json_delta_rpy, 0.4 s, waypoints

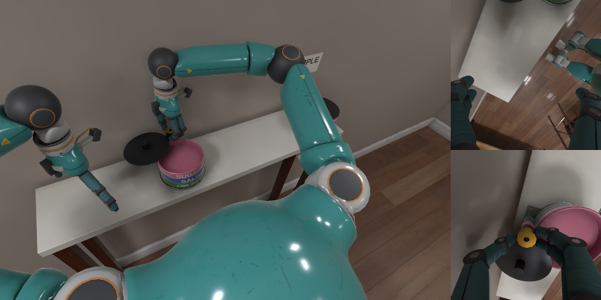R 518 -17 109, 7 3 -100, -94 -32 -8, 30, tips 0 -25 146, 12 21 145, -12 22 146. L 374 227 150, 0 1 -100, -87 -50 0, 126, tips 0 88 137, 12 -87 138, -12 -87 138. Base. Camera -36 116 651, 56 -35 -75, -47 -88 6

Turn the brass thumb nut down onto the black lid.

{"right": {"position": {"x": -0.6, "y": 0.6, "z": 0.3}, "rotation": {"roll": -0.2, "pitch": -0.3, "yaw": 30.6}, "grip": 0.23, "thumb": {"thumb_x": 0.0, "thumb_y": -0.1, "thumb_z": 0.0}, "index": {"index_x": 0.0, "index_y": -0.8, "index_z": 0.7}, "middle": {"middle_x": 0.0, "middle_y": 0.1, "middle_z": -0.1}}, "left": {"position": {"x": 0.1, "y": 0.0, "z": -0.1}, "thumb": {"thumb_x": 0.0, "thumb_y": 0.0, "thumb_z": -0.1}, "index": {"index_x": 0.0, "index_y": -0.1, "index_z": -0.1}, "middle": {"middle_x": 0.0, "middle_y": -0.1, "middle_z": -0.1}}}
